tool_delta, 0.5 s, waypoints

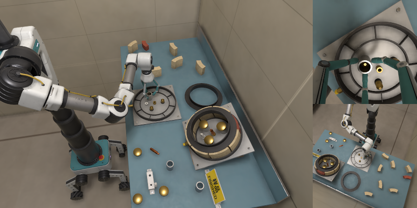R -86 1031 904, 1 100 0, 62 -1 -78, 41, tips 0 -27 199, 23 14 200, -24 14 199. Base. Camera 1086, -3 78 62, 100 4 0

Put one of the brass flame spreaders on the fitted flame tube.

R501500490500500500508t500496500i504502500m497502500
